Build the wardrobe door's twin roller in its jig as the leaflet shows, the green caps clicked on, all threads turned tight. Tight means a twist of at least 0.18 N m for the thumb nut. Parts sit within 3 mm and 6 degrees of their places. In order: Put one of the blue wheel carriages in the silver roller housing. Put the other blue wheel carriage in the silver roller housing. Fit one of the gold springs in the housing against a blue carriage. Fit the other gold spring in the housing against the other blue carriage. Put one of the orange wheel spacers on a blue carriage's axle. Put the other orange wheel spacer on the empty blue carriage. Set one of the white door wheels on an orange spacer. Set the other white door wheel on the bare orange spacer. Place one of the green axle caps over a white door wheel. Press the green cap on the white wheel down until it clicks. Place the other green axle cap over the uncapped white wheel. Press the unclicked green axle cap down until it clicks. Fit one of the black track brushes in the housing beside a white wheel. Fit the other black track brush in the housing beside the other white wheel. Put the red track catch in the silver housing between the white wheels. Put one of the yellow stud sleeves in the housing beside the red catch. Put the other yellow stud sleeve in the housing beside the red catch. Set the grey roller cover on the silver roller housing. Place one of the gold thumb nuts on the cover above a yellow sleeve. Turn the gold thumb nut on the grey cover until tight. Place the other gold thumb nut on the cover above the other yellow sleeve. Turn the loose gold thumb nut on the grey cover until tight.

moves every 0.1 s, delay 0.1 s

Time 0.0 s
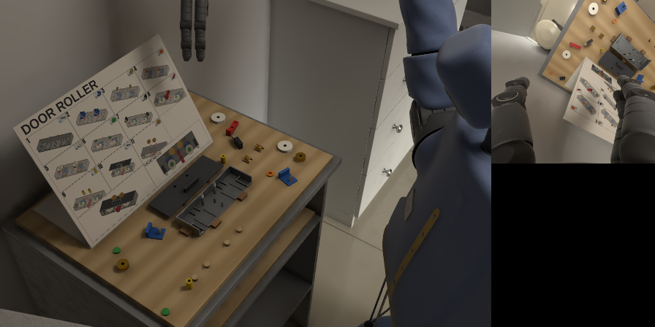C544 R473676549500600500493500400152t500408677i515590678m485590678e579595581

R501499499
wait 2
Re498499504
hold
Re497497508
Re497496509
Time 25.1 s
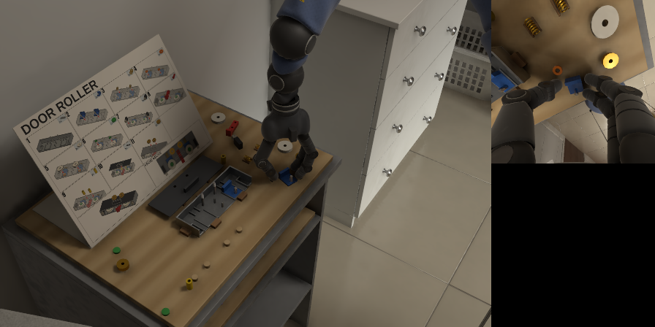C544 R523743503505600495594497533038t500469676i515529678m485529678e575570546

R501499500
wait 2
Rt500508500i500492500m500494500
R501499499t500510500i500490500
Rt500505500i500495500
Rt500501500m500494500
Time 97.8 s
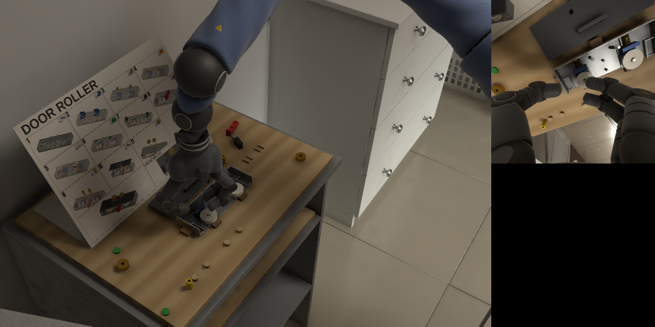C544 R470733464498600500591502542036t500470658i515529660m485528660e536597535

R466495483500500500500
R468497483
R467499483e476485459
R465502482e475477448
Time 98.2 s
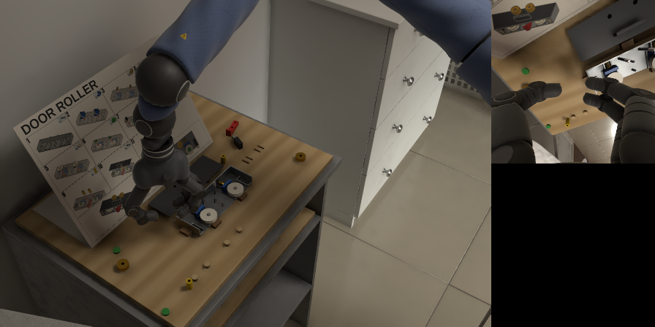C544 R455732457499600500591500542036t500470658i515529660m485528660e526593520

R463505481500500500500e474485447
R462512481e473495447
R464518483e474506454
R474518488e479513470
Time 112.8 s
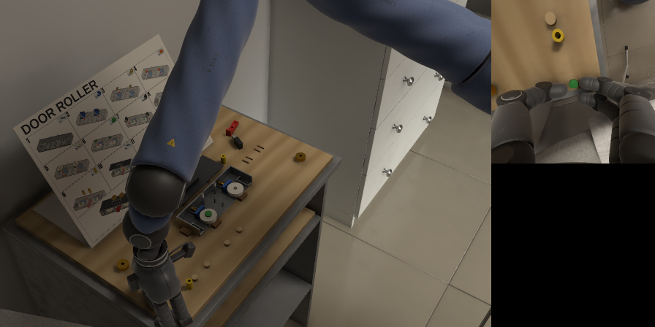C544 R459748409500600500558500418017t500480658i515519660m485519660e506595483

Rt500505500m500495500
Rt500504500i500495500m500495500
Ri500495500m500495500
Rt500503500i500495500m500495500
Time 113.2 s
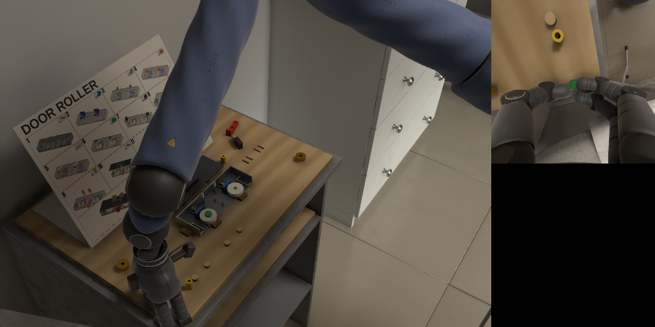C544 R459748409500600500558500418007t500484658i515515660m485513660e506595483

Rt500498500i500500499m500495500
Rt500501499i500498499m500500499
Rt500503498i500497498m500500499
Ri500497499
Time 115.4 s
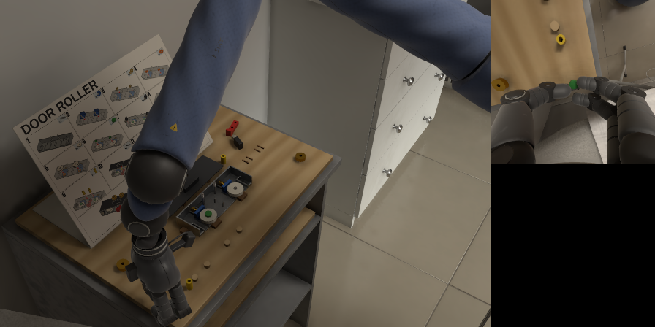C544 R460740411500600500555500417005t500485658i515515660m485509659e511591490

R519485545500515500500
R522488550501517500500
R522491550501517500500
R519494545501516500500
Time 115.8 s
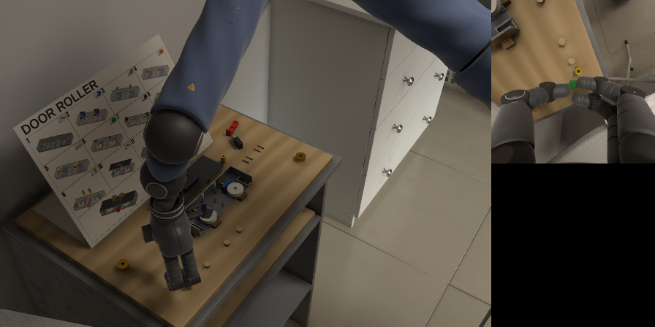C544 R468735430500600500536500407005t500485658i515515660m485509659e520594514

R517497538501513499500
R515498534501511499500
R514497533501511499500
R514498532501511500500e518515529
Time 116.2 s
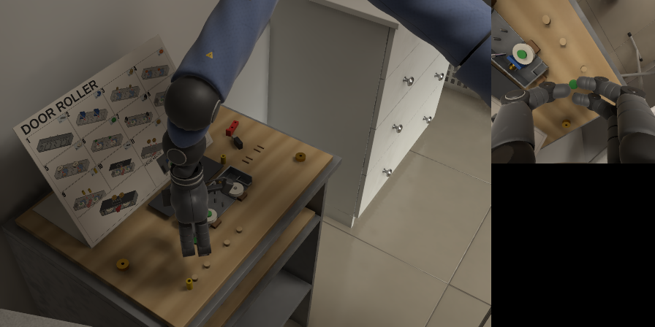C544 R474734446500600499517499402005t500485658i515515660m485509659e530603532

R514499531502511500500e518498519
R514499530502510500500e518481508
R514498530501511500500e520469503
R517500538501513499500e524456498
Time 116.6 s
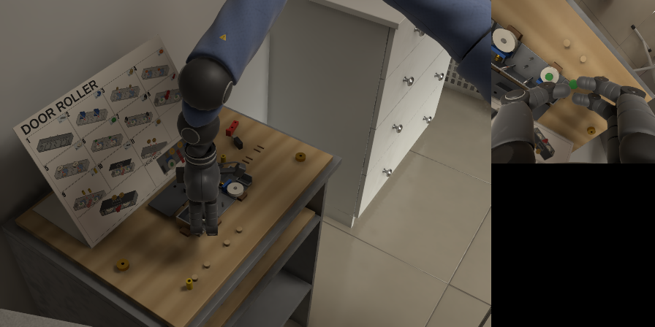C544 R480735459500600500502500400005t500485658i515515660m485509659e539596538

R521502548501516499500e528446491
R522504552500517500500e529459497
R522507552500517500500e528481510
R518510542500514500500e519497514
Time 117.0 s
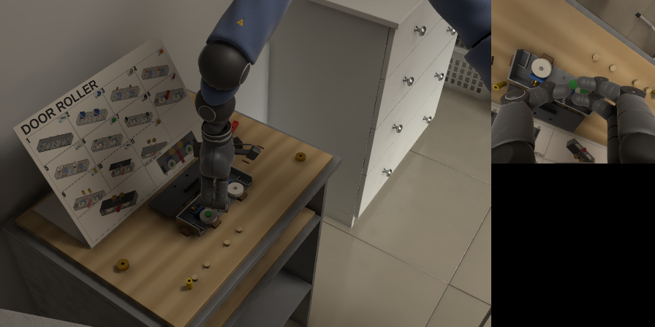C544 R488736480500600500478500402005t500485658i515515660m485509659e552579538

R512510528500510500500
R506505513501505500500
hold
hold
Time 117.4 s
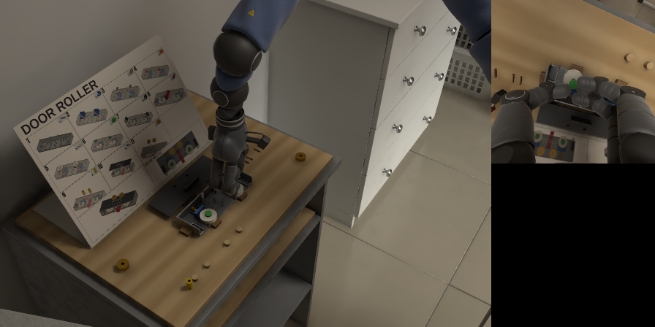C544 R492740490501600500466500406005t500485658i515515660m485509659e555579540

R501498500
hold
R501499500
R501500499
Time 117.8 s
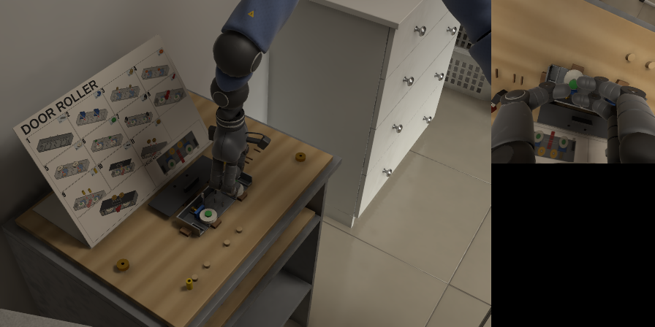C544 R492740490501600501466501406005t500485658i515515660m485509659e555579540

R501502499
R501503500
R501503500
R502503500500499500500
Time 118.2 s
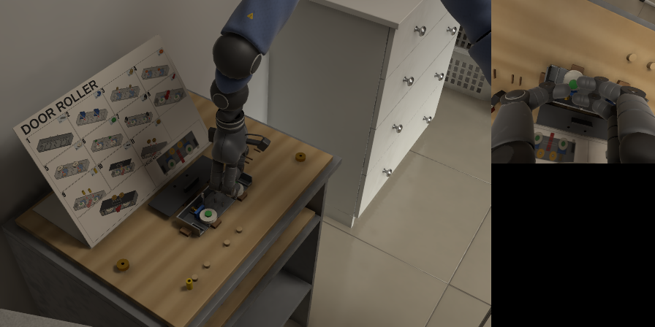C544 R492742490501600501466501406005t500485658i515515660m485509659e554580540

R502503499
hold
R501500500
hold
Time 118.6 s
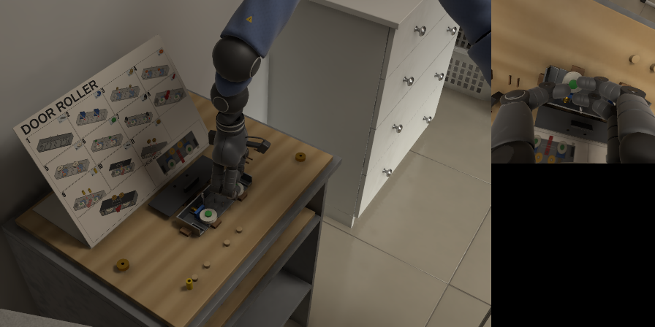C544 R492743490501600501467501406005t500485658i515514660m485509659e553581540

R501499500
hold
Rt500502500i500496498m500499500
Rt500501500i500498499
Rt500499500i500501500m500501500
Rt500498500i500502500m500503500
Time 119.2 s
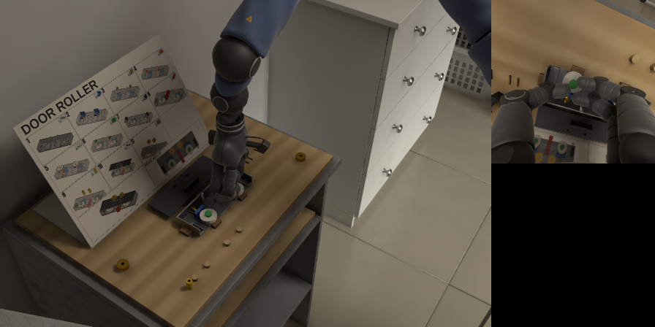C544 R492743490501600501467501406004t500484659i515514660m485508659e553581541

Rt500496500i500504500m500504500
Rm500504500
Rt500499500i500501500
hold
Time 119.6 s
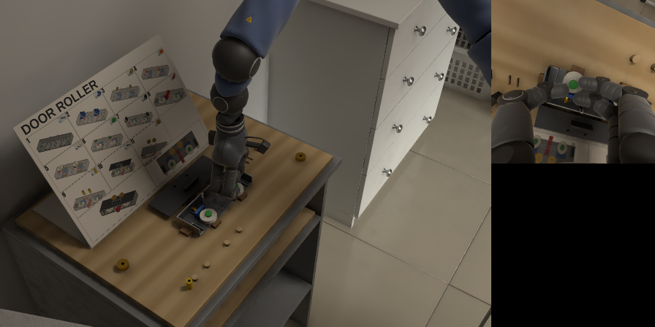C544 R492743490501600501467501406011t500481659i515518660m485512659e553581541

hold
R501497499
R501494499
R502492497m500503501
R502493493m500504501
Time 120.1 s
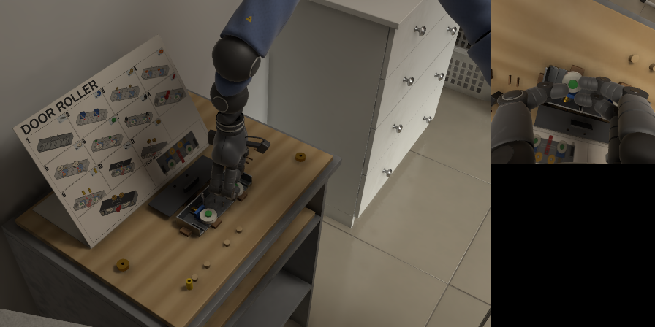C544 R492742490501600501467501406011t500481658i515517660m485513659e554580540

R502496490
R502499489
R502504491499500501500
R502509495
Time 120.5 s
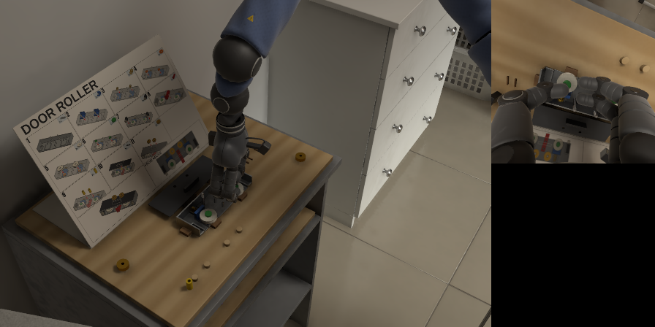C544 R492741486500600501467501406013t500481658i515517660m485517660e552582540

R503512498
R503517499
R503519499t500496505
R502519498t500495508
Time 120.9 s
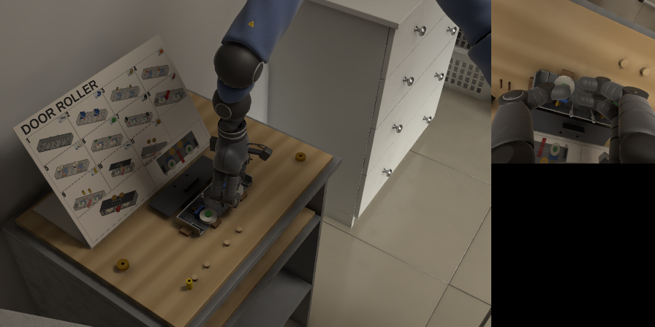C544 R493744486500600501467501406009t500485651i515517660m485517660e551584541

R502518497t500493511
R502517496t500492514
Rt500491516
Rt500489517
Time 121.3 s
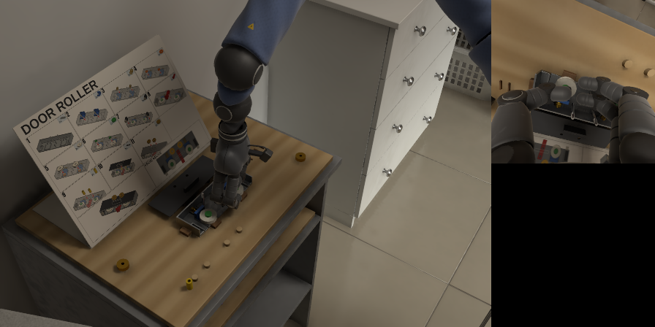C544 R493745486500600502467502406008t500486649i515517660m485517660e550585541

Rt500488518
Rt500486519
Rt500485519
R502517497t500485519
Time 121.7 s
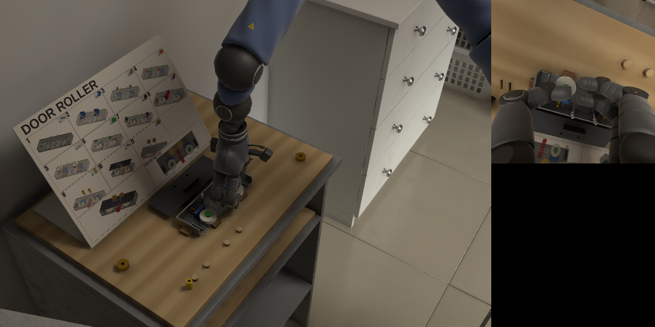C544 R493744486500600502467502406008t500486652i515517660m485517660e550584540

R502514497t500484518e496508502
R502507497t500484517e500503502
R502497498t500483516
R503486499
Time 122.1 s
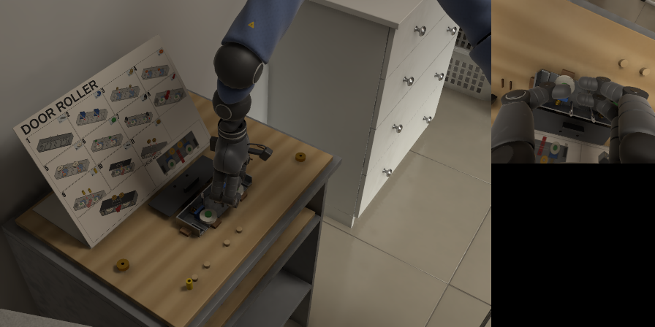C544 R492743485500600502467502406010t500485658i515517660m485517660e550583539

R503475500t500485509
R503468501t500490504
R502469500t500506493
R503479499t500511490
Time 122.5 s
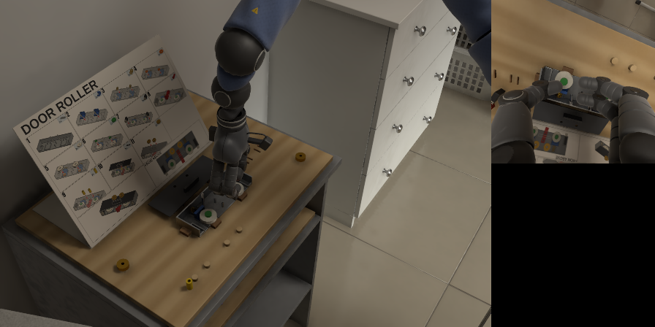C544 R493732485500600500467500406026t500469670i515517660m485517660e558574539

R501490499t500511490
hold
hold
hold
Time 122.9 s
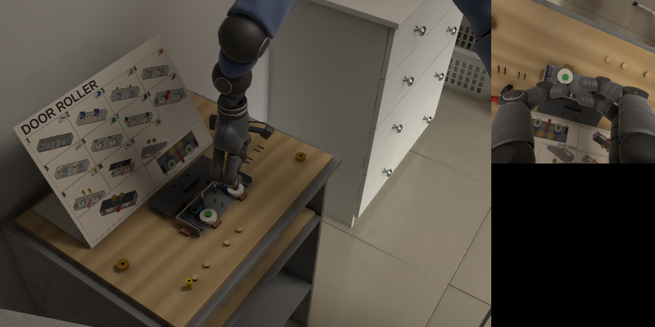C544 R493729485500600500467500406014t500481659i515517660m485517660e560573539

hold
hold
Rt500496505i500504505m500505505
Rt500477517i500523516m500523516
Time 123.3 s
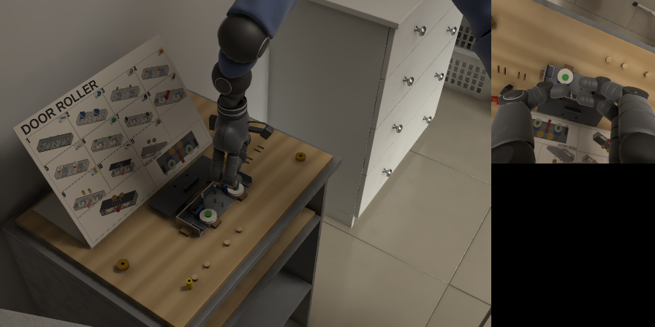C544 R493729485500600500467500406013t500481659i515517660m485517660e560573539

Rt500452521i500550520m500550520
Rt500436512i500558513m500558513
Rt500450501i500549502m500550502
Rt500471496
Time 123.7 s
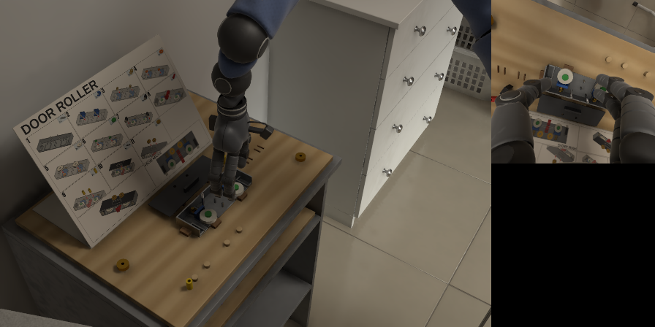C544 R493729485500600500467500406122t500426681i515571681m485570681e560573539

Ri500513497m500513497
Rt500497499
Rt500501500i500500499m500499500
R502496502t500510500i500490500m500490500
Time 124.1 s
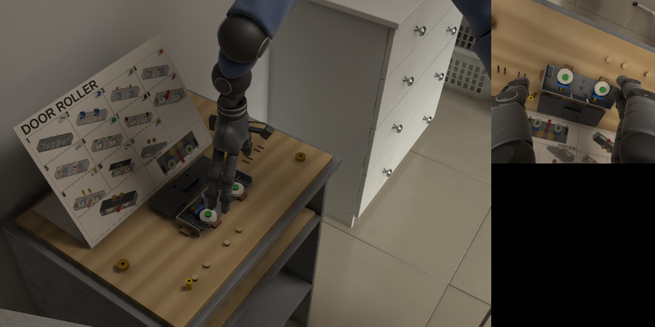C544 R493729485500600500467500406152t500408677i515590678m485590678e560573539

R503493505t500512500i500488500m500488500
R504490511500499500500t500511500i500488500m500489500
R506488519500498500500t500508499i500489499m500489499e515489501
R506489526499497501500t500506500i500489500m500489500e519488503
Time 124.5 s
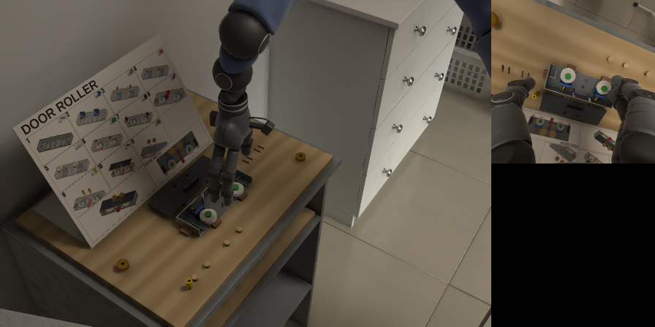C544 R494726488500600500468500405132t500421677i515576678m485576678e564569539

R507492531499496501500t500506500i500488500m500489500e520492506
R506496533499496501500t500507500i500487500m500488500e517496507
R506499533499497500500t500507499i500488500m500488500
R505500533499497500500t500508499i500488500m500488500
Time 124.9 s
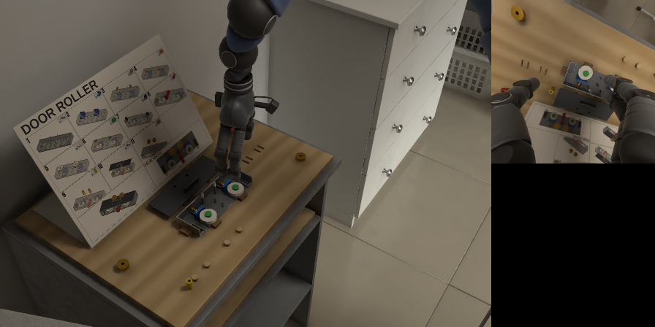C544 R496724502499600498473498404109t500430677i515561678m485562678e573565542

R504500533500497501500t500508500i500488500m500488500
R504501533500497501500t500509500i500488500m500488500
R503501533500496501500t500510500i500488500m500488500
R502502533500496501500t500510500i500488500m500488500
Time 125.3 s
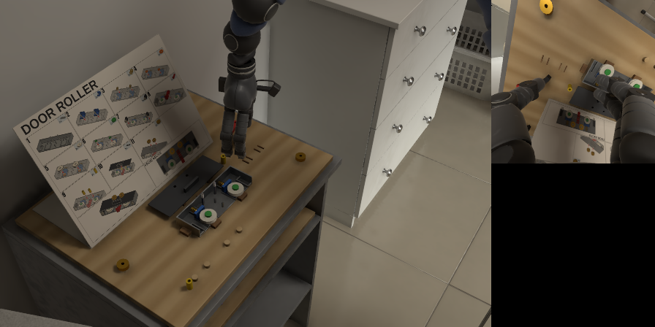C544 R497725514499600497477496403088t500438677i515548678m485549678e578565544

R500502534500497501500t500510500i500489500m500488500
R499502533499497500500t500511500i500495500m500495500
R497502533499497500500t500512500i500496500m500495500
R496502532500498501500t500512500
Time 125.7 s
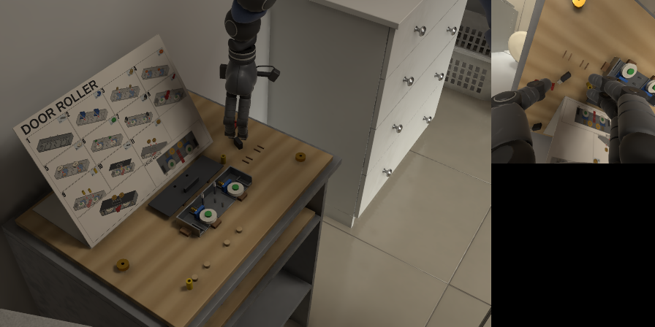C544 R496726530499600495483495402061t500453677i515536678m485536678e581565546

R494502532500498501500t500501500i500499500m500498500e494506502
R491501531500498501500t500502499i500496499m500496499
R488501531500498501500t500505500i500499500m500499500
R486501529500498501500t500504500i500498500m500498500
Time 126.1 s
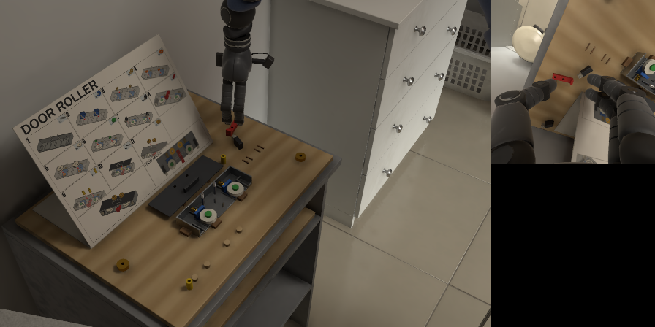C544 R493728544498600494486494401052t500459676i515533678m485533678e580567547

R484501528t500505500i500497500m500497500
R482501526501499500500i500501500m500501500
R480500525501499501500t500502500i500501500
R478500523500499501500m500502500
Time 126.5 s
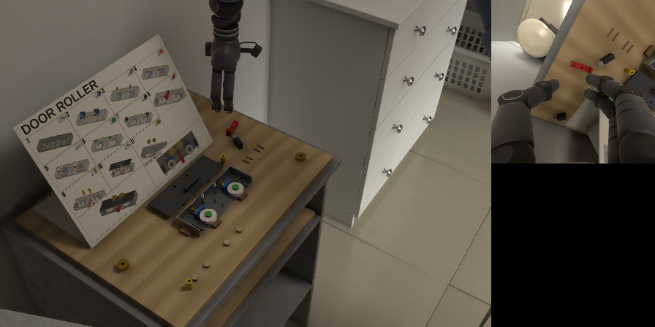C544 R485729556498600494488493401045t500464676i515532678m485532678e575571548

R476499522500499501500
R474500520
R473500517
R472500514
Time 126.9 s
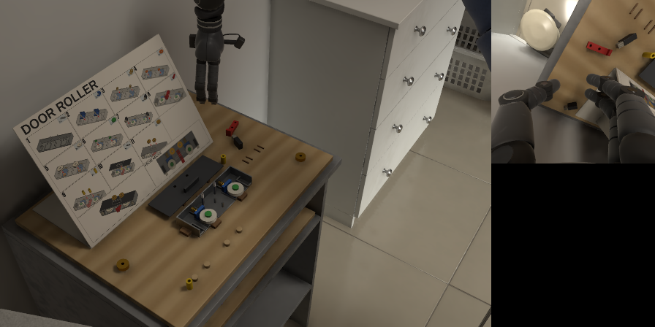C544 R474729565497600493489493401046t500465676i515533678m485533678e567578548

R471500511
R471501506
R470502502
R472505496
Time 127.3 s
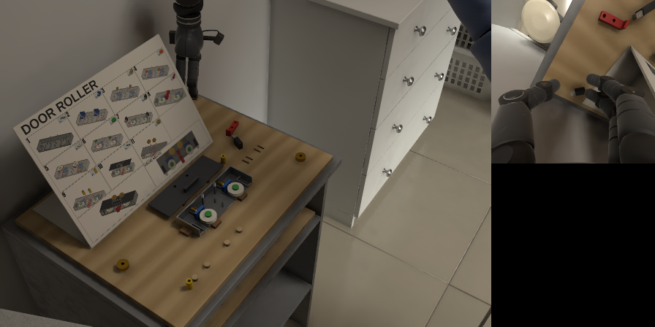C544 R460730569497600493489493401046t500465676i515533678m485533678e557585546

R476509492e474522494
R484510491
R492507494
R498503497
